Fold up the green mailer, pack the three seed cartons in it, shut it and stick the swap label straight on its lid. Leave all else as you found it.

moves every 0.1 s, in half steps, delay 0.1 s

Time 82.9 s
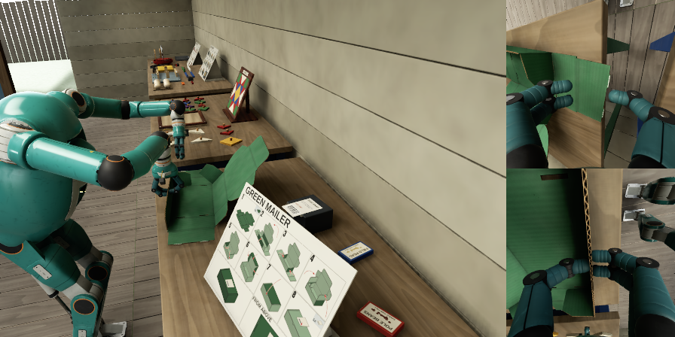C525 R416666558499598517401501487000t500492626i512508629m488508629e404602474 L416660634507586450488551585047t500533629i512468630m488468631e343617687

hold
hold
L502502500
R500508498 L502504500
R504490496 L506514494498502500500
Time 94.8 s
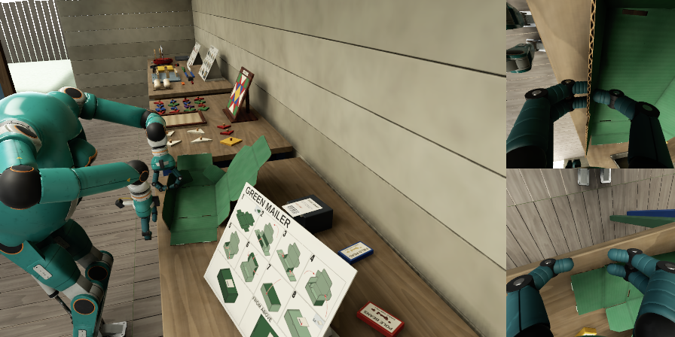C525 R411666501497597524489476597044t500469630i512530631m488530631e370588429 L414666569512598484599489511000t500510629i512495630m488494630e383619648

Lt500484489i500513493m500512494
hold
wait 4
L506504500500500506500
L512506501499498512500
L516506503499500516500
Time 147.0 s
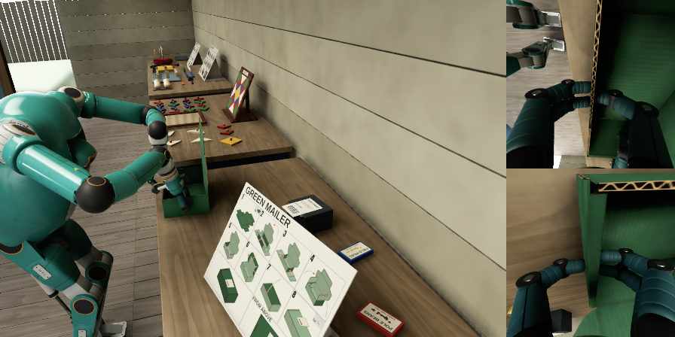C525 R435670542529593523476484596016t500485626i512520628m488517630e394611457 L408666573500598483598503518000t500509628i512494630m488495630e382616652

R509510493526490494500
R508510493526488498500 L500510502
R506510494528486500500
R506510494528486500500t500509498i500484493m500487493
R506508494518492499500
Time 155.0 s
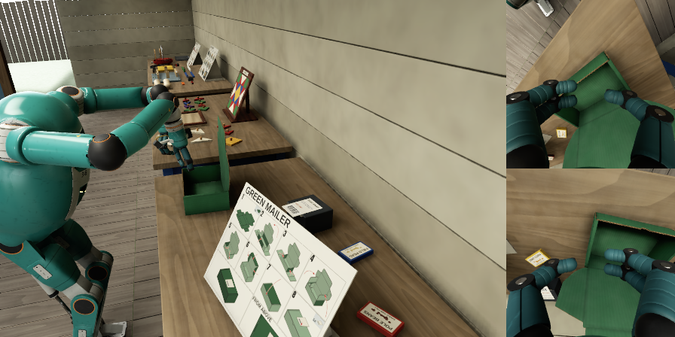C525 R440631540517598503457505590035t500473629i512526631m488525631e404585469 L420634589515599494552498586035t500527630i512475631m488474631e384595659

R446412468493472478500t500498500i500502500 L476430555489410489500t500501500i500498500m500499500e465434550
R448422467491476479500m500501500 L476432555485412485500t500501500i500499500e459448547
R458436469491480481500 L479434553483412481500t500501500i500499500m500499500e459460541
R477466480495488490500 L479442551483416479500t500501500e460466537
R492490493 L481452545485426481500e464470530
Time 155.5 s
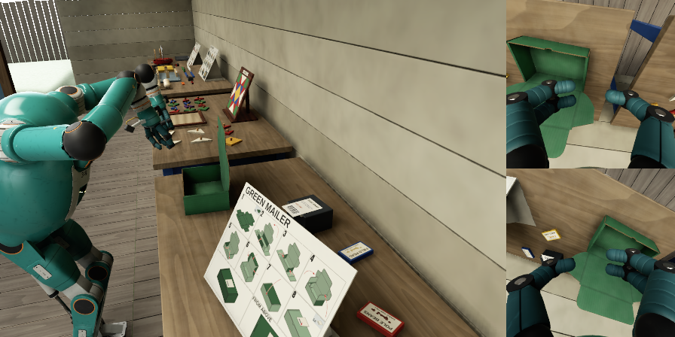C525 R426608531537593504439522576039t500471629i512528631m488528630e397573458 L414614605531595500465511593039t500528629i512473631m488473631e374580672

L490470527489454487500
L497490510496484496500
hold
hold
hold
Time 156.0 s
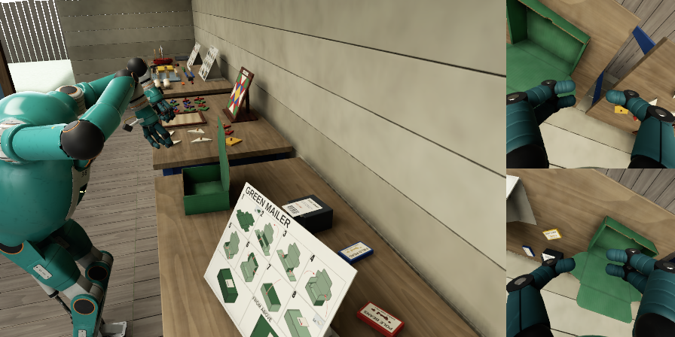C525 R426607531537593503438522576039t500471629i512528631m488528630e396572457 L412608610537593504442520579039t500529629i512472631m488473631e368576676

Rt500495506i500506506m500506506
Rt500484513i500520514m500520514
Rt500465516i500535516m500535516
Rt500466511i500537509m500538509
Rt500472502m500525502
Ri500511499m500511499
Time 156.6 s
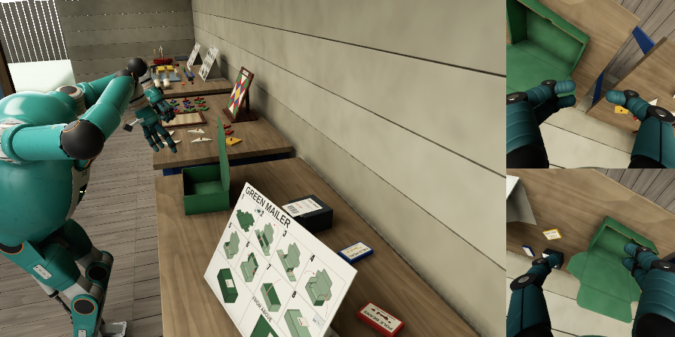C525 R426607531537593503438522576093t500445646i512556647m488556647e396572457 L412608610537593504442520579039t500529629i512472631m488473631e369576676

hold
Rm500501500
Rt500499500 Li500499500m500499500
Lt500505506i500494505m500494505
Lt500516514i500480514m500480514
Lt500532516i500465515m500465515
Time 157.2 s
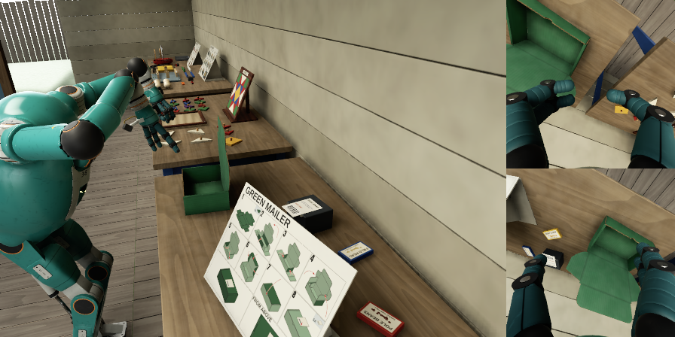C525 R426607531537593503438522576126t500425645i512574647m488574647e396572457 L412608610537593504442520579042t500530631i512471632m488471632e369576676

Lt500537510i500463509m500462509
Lt500526503m500475502
Lt500515498i500488499m500489499
hold
Lt500503499m500499500
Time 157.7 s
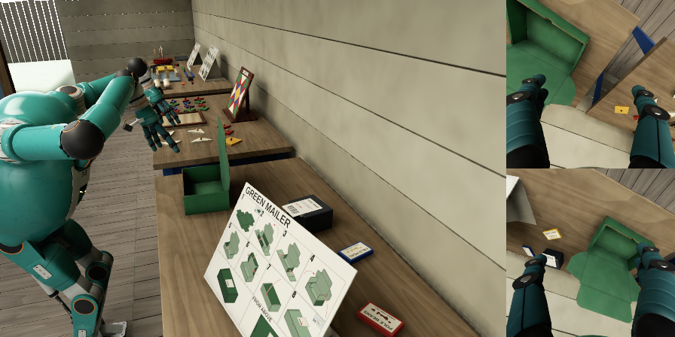C525 R426607531537593503438522576126t500425645i512574647m488574647e396572457 L412608610537593504442520579126t500573646i512427646m488427647e369576676

R500498500 L500498500
R498482500500498498500e498498502 L500482500500498498500e500496496
R498460500500498496500e494490506 L498460500500500496500e495486492
R498448500e485478509 L496452498e487474489
R498460500e479476509 L498462498500500500500e481474489
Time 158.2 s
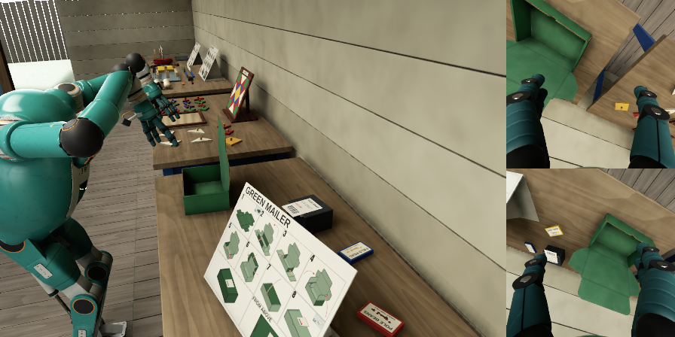C525 R425601531539592504438523575126t500425646i512574647m488574647e396571457 L411602610539592504442521579126t500575645i512426646m488426647e368574675

R502486500500500502500e484492507 L502484500500500502500e487490489
R506510500500500504500e496514506 L504508500500500504500e497512492
R506516500 L504516500500500504500
R502502500
hold
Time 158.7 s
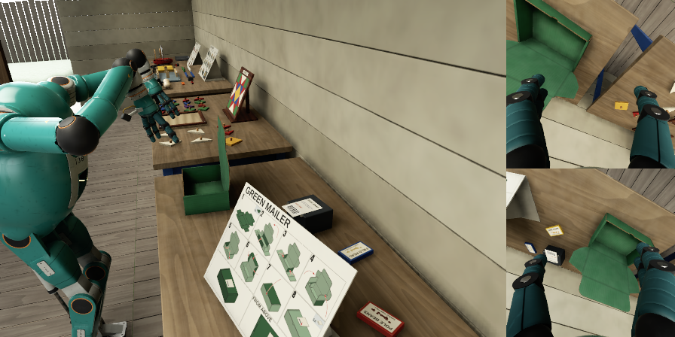C525 R426599531537593504438522575126t500425646i512574647m488574647e393570459 L412600610537593504442520579126t500575645i512426646m488426647e366573673

hold
hold
B500499500
B500498501
B500496503
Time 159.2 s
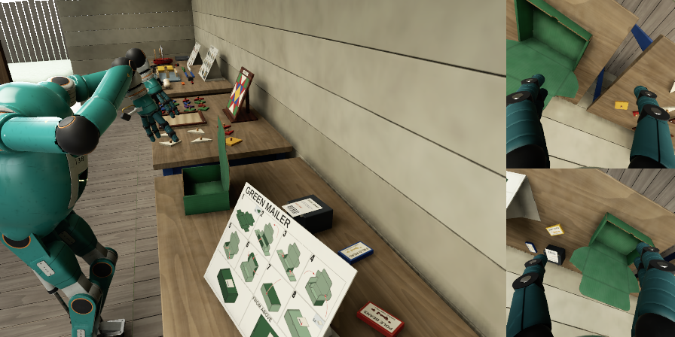C525 R426599531537593504438522575126t500425646i512574647m488574647e393570459 L412600610537593504442520579126t500575645i512426646m488426647e366573673

B499494504
B499493504
B499491505
L500500500 B499490506
B498488507
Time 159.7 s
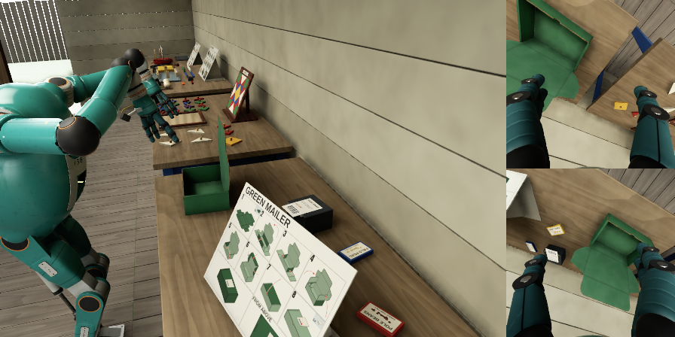C525 R426598529537593504437522574126t500425646i512574647m488574647e394570457 L411600608537593504440520578126t500575645i512426646m488426647e364573671

B498487507
B498485508
B498484509
B498483511
B497481511
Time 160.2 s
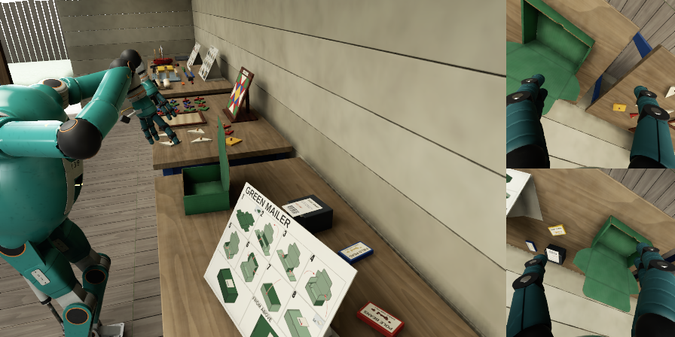C525 R427598525537593506434522572126t500425646i512574647m488574647e397570452 L409600603537593505438520576126t500575645i512426646m488426647e361573665

B497480512
B497478513
B497477513
B497476514
B497475515
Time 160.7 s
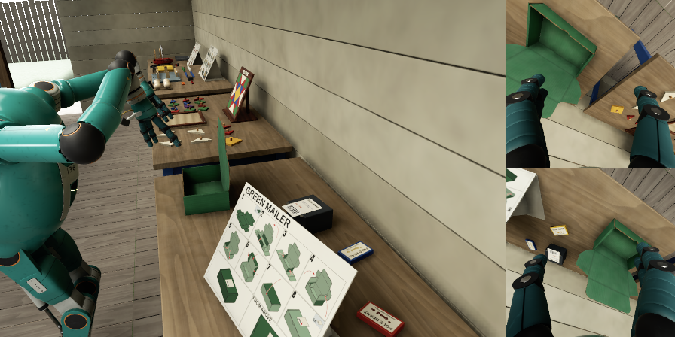C525 R428598519537593507431522569126t500425646i512574647m488574647e401570445 L406600596537593507435520573126t500575645i512426646m488426647e355573656

B497473516
B496472516
B496471517
B496470517
B496468518
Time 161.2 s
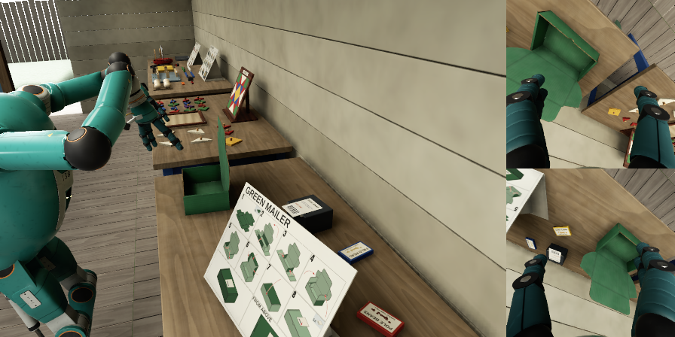C525 R430598511536593510427522565126t500425646i512574647m488574647e408570436 L404600587536593509430520569126t500575645i512426646m488426647e349573644

B496468519
B496467520
B496466520
B496465520
B495464521
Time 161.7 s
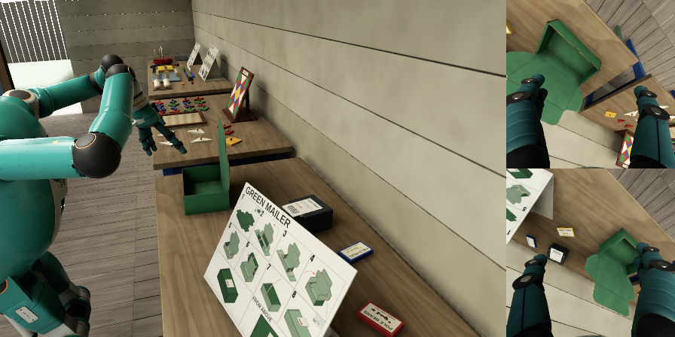C525 R433598502536593512422522559126t500425646i512574647m488574647e416570426 L401600576536593512425520563126t500575645i512426646m488426647e343573629

B495463521
B495463521
B496462522
B496461523
B495461523
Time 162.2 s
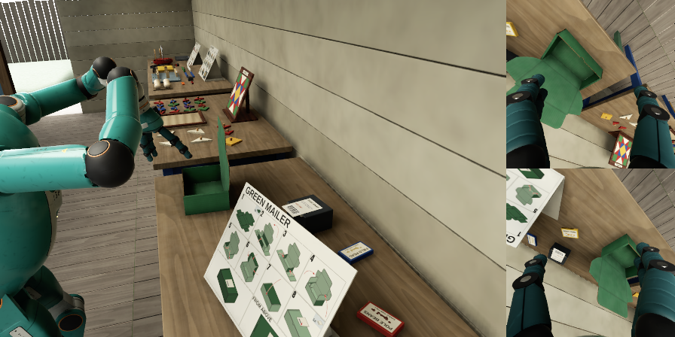C525 R437598492534593515418522552126t500425646i512574647m488574647e427570415 L399600563534593515420520557126t500575645i512426646m488426647e337573611

B495461523
B495460523
B495460523
B495459524
B495459524
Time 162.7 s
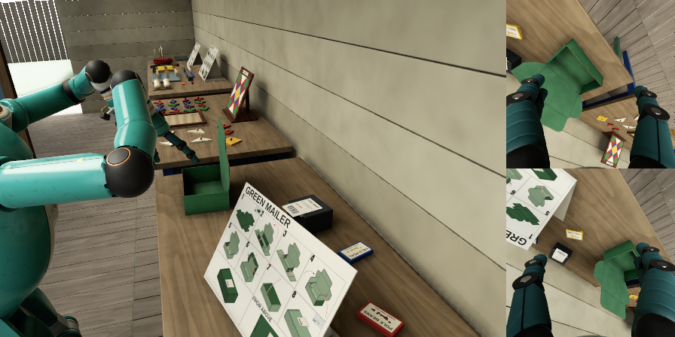C525 R442598482533593518413522545126t500425646i512574647m488574647e439570404 L399600550533593518416520550126t500575645i512426646m488426647e332573592

B495459523
B495459523
B495459524
B495459524
B495459524
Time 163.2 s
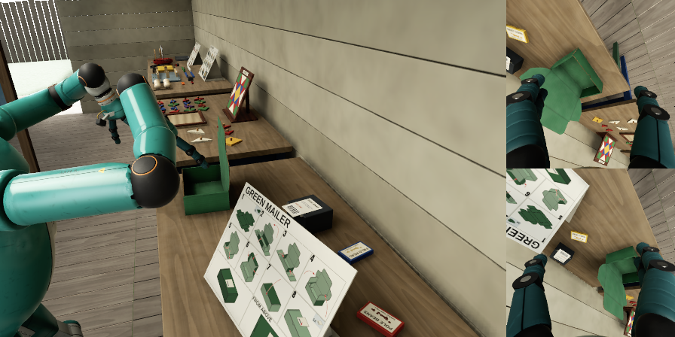C525 R449598472531593521410522537126t500425646i512574647m488574647e453570394 L399600535531593521411520542126t500575645i512426646m488426647e329573571

B495459524
B495459524
B495459524
B495460524
B496460523
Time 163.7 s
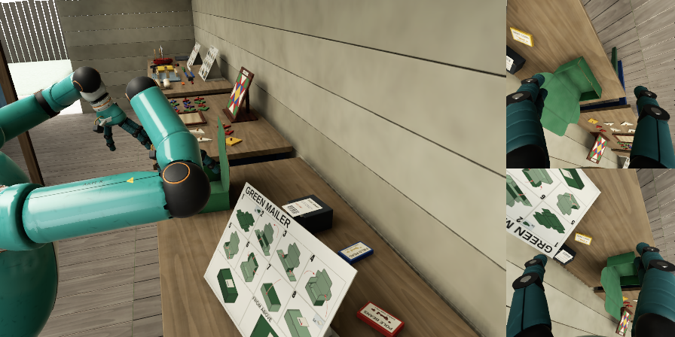C525 R456598463529593524407522529126t500425646i512574647m488574647e467570386 L401600521529593524408520533126t500575645i512426646m488426647e328573550

B496461522
B495461523
B495461523
B495462522
B495462522
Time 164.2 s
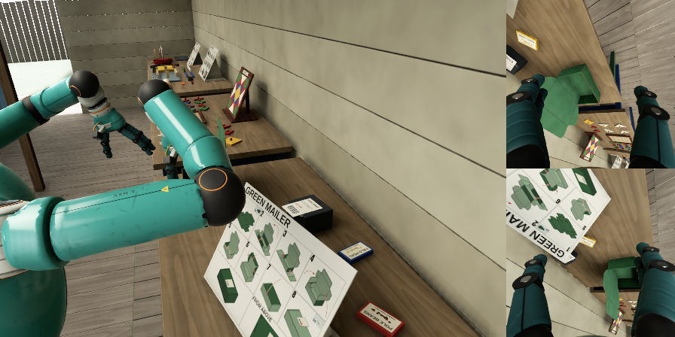C525 R464598455527593526405522520126t500425646i512574647m488574647e482570379 L404600508527593526405520525126t500575645i512426646m488426647e328573531

B496463521
B496464521
B496465520
B495466520
B495467520
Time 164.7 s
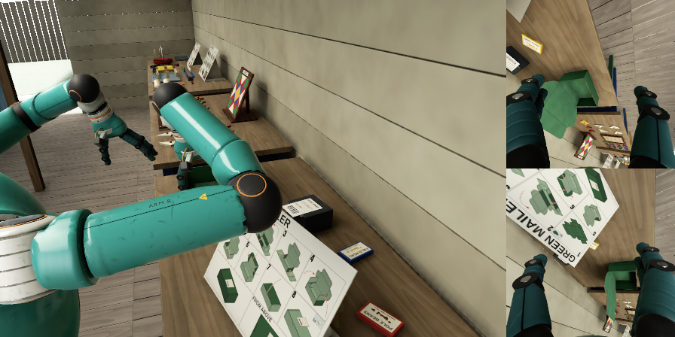C525 R472598448525593528403522513126t500425646i512574647m488574647e496570373 L408600496525593528404520518126t500575645i512426646m488426647e331573513

B496467519
B496468518
B496470518
B497471517
B497472516
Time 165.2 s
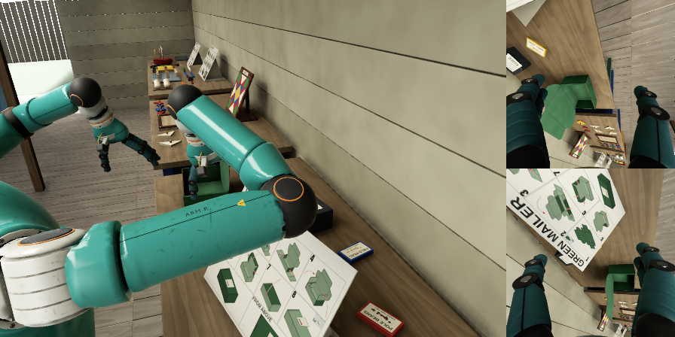C525 R479598442523593530403522506126t500425646i512574647m488574647e508570369 L412600486523593530403520511126t500575645i512426646m488426647e334573497

B496473516
B496474515
B497475514
B497476514
B497478513
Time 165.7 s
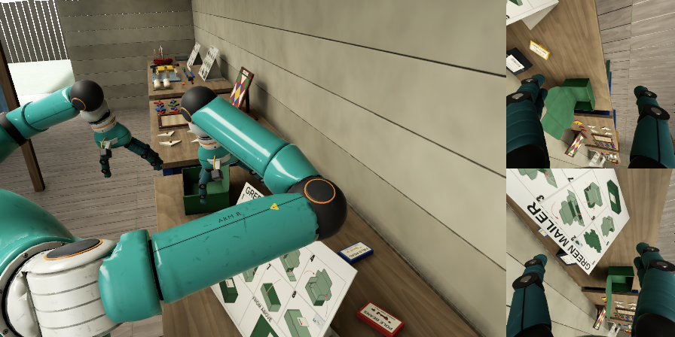C525 R485598438521593531402522500126t500425646i512574647m488574647e519570367 L415600478521593531402520505126t500575645i512426646m488426647e337573484

B497479512
B498481511
B498482511
B498484510
B498485509
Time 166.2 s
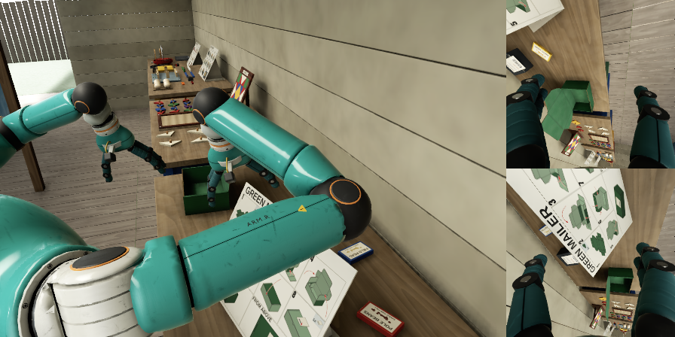C525 R490598435519593532403522496126t500425646i512574647m488574647e527570366 L419600472520593532402520501126t500575645i512426646m488426647e340573474

B498486508
B498488507
B498490506
B499491505
B499492504
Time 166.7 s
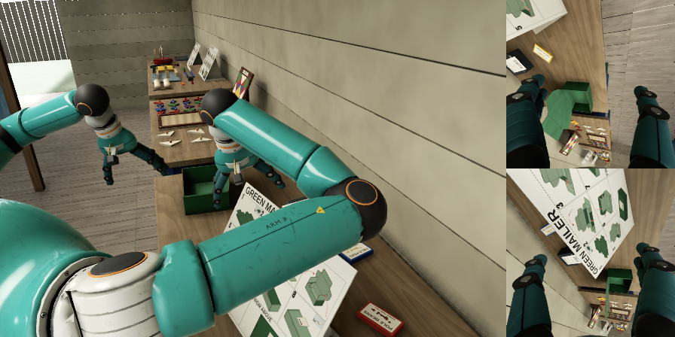C525 R493598433518593533403522493126t500425646i512574647m488574647e532570365 L421600468519593533402520498126t500575645i512426646m488426647e342573468

B499494503
B499496503
B500497502
hold
hold
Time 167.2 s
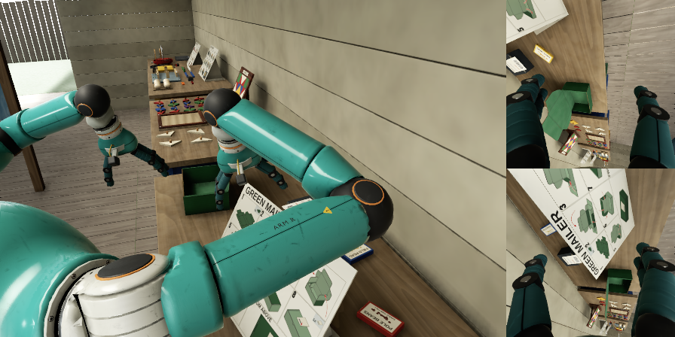C525 R494598433518593533403522492126t500425646i512574647m488574647e534570365 L421600467518593533402520497126t500575645i512426646m488426647e343573465

hold
hold
R533492485498490504500t500507500i500493500m500493500e517482455
R567484471497480507500t500512500i500488500m500488500e533476415
R591482466496474509500t500511500i500489500m500489500e531486401
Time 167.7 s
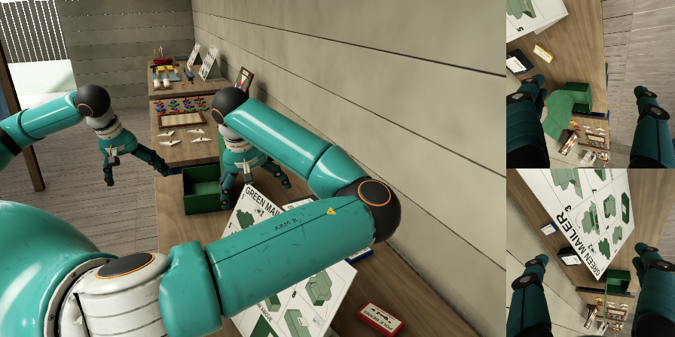C525 R499597431515593533403520487123t500429646i512569647m488569647e536568361 L421600467518593533402520497126t500575645i512426646m488426647e343573465

R601490467494472509500t500509499i500490499m500489499
R607490475497474507500t500507500i500489500m500489500
R608502486497478507500t500506500i500489500m500489500
R610506492496480505500t500506500i500488500m500489500
R610510492498482504500t500507500i500496500m500495500
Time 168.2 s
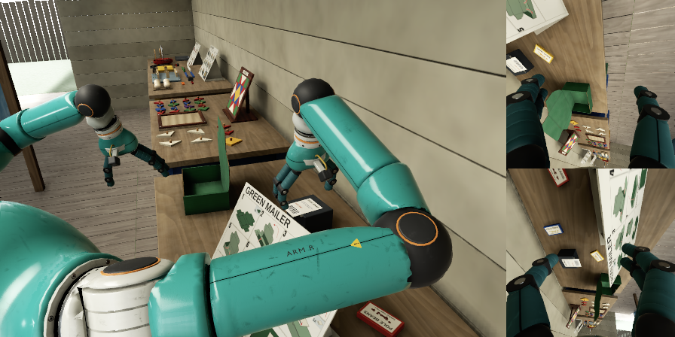C525 R527596424500595530407512464091t500443646i512551647m488551647e542567339 L421600467518593533402520497126t500575645i512426646m488426647e343573465

R609518490498482504500t500507500i500496500m500495500
R605528488498480504500t500506500i500499500m500499500
R589550486496480505500t500500501i500495500m500495500
R573572481496482505500t500500499i500498500m500499500
R560588480497484502500t500501500i500499500e503526489
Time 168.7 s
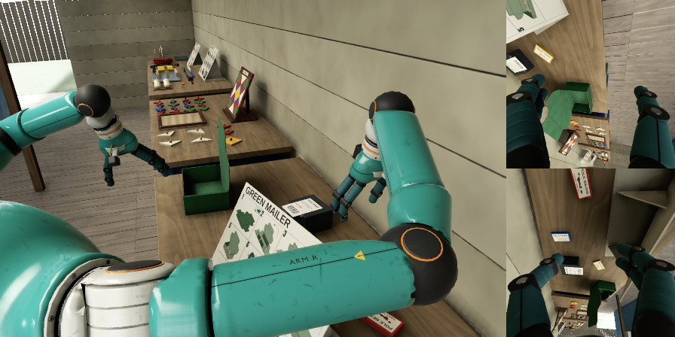C525 R554605421489596526415505448078t500450646i512545647m488545647e543571336 L422600467518593533402520497126t500575645i512426646m488426647e343572465

R551594481498488501500t500507500i500496500m500495500
R541596480498490501500t500503500i500501500m500501500
R534602479498490501500t500505500i500497500m500497500
R527602483498492501500t500500499i500502500m500502500
R525604483498494501500
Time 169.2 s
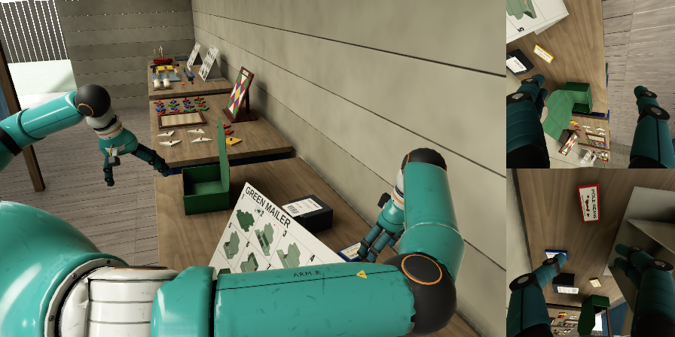C525 R565632415484596522421501438071t500455646i512543647m488543647e543581334 L422600467518593533402520497126t500575645i512426646m488426647e343573465

R518602484500494500500
R514598485500496500500t500499500e496536498
R510584489
R505562492
R501534495
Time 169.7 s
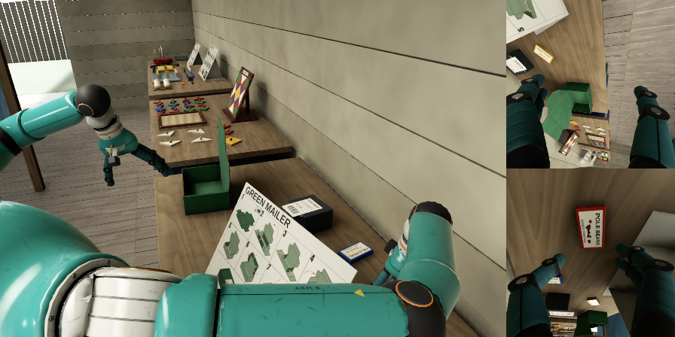C525 R569657411482596521424500435073t500454645i512545647m488544647e542591334 L422600467518593533402520497126t500575645i512426646m488426647e343573465

hold
R500500500
hold
R500506500t500502500i500499500m500499500
R501532497500498500500t500501500
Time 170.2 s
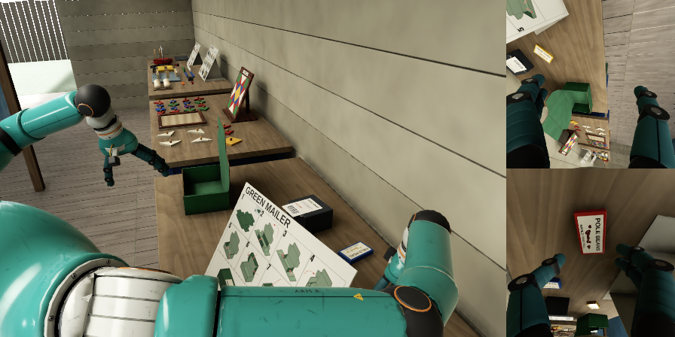C525 R569660411482596521424500435073t500454645i512545647m488544647e542593334 L422600467518593533402520497126t500575645i512426646m488426647e343573465

R501560495500496500500i500500499m500500499
R501560497t500505500i500497500m500497500
R502542499t500504500i500497500m500497500
R500526500
R500516500t500508500i500493500m500493500
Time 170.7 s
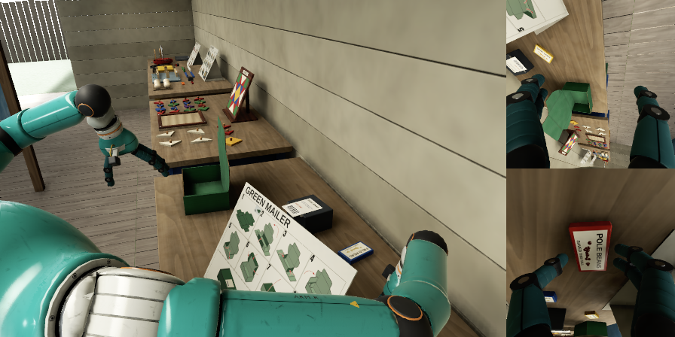C525 R569672410482596521425500434066t500458645i512542647m488542647e540599336 L422600467518593533402520497126t500575645i512426646m488426647e344573465

R501508502t500502500i500498500m500498500
Rt500508499i500494499m500493499
R500500500t500498500i500501500m500501500
Rt500503500i500496500m500496500
Rt500504501i500495501m500495501
Ri500495500m500495500
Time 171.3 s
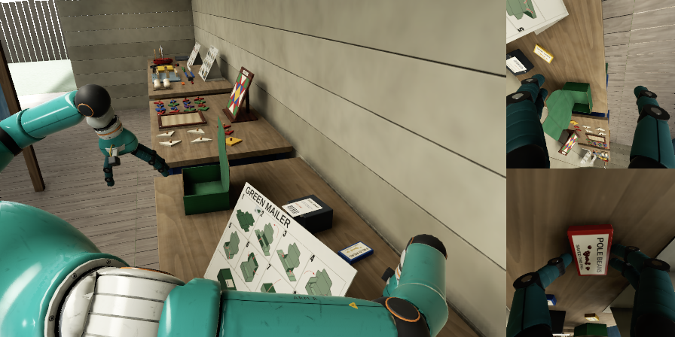C525 R569674410482596521425500434055t500464645i512536646m488536646e540600337 L422600467518593533402520497126t500575645i512426646m488426647e343573465

Rt500499500i500499500m500499500
Rt500505499i500496499m500496499
Rt500512497i500491498m500492498
Rt500517496i500488498m500488498
hold
Rt500516496i500487498m500488498
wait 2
R500470500
R498436501
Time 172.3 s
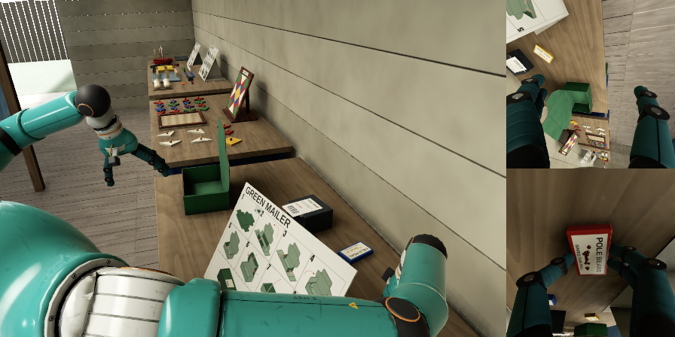C525 R569674410482596521425500434048t500467645i512534647m488532646e540600337 L422600467518593533402520497126t500575645i512426646m488426647e343573465

R498410504t500515496i500485497m500491498e512452486
R495400503500502500500t500509499i500490499m500492499e512448488
R492398507t500495504i500501502m500501502e509452492
R494436509500502500500t500496504i500500502m500500502
R498482504t500498503i500499502m500500502
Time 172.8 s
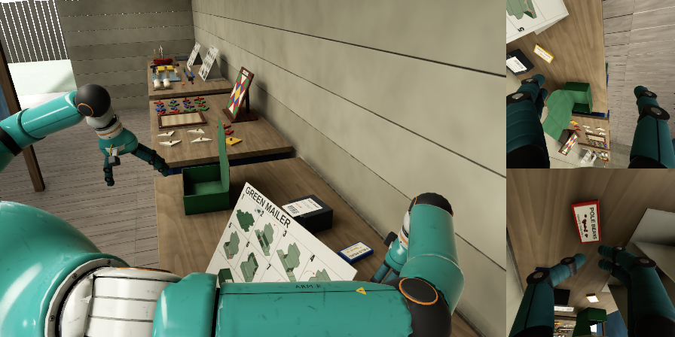C525 R569650411483596521424501435017t500484642i512519645m488519644e543589333 L422600467518593533402520497126t500575645i512426646m488426647e344573465

Rt500502501i500497501m500497501
R500500500t500504500i500496500m500496500 L500500500
Rt500505500i500495500m500496500
Ri500495500m500496500
Rt500504500i500495500m500496500
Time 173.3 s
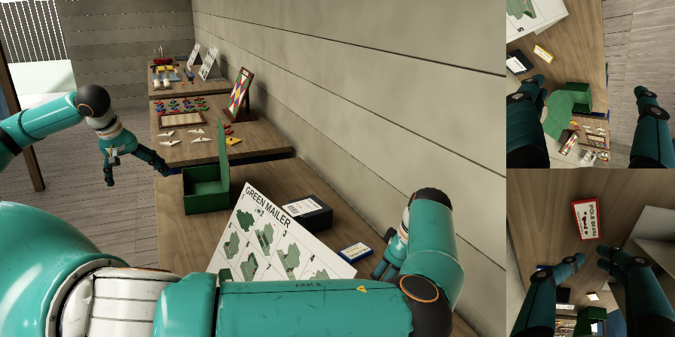C525 R568648412483596521424501435014t500485645i512515647m488516646e543588333 L421600467518593533402520497126t500575645i512426646m488426647e344573465

Rt500504500i500495500m500496500
Rt500504500i500495500m500496500
Rt500504500i500495500m500496500
Rt500504500i500495500m500496500
R504508500496496498500t500491500i500508500m500506500
